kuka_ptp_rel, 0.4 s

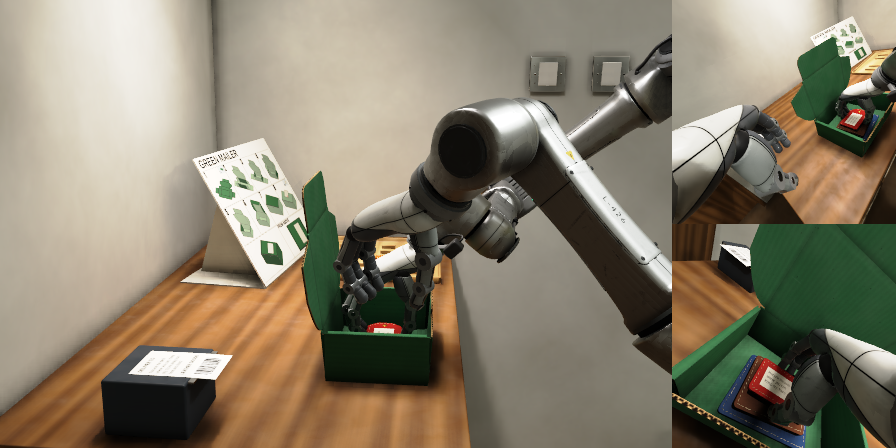R joints 47 23 -71 102 13 -87 83, 607 18 39, 2 0 -100, 100 1 2, 52, tips 12 13 134, 25 80 135, 6 81 135, -11 81 131. L joints 19 36 6 124 61 -92 13, 574 304 202, -3 -27 -96, -91 41 -9, 40, tips 14 -22 134, 25 -79 135, 7 -79 135, -11 -79 131. Torso joints 778. Base. Camera 538 1118 463, 12 -97 -22, -99 -13 -1

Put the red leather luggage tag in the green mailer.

R: GRIP(54.9)
R: SET_thumb({thumb_x -0.2, thumb_y -13.1, thumb_z 0.9})
R: SET_index({index_x 0.6, index_y 6.5, index_z 0.7})
R: SET_middle({middle_x 0.0, middle_y 4.3, middle_z 0.7})
R: SET_ring({ring_x 0.0, ring_y 3.9, ring_z 0.2})
L: GRIP(40.6)
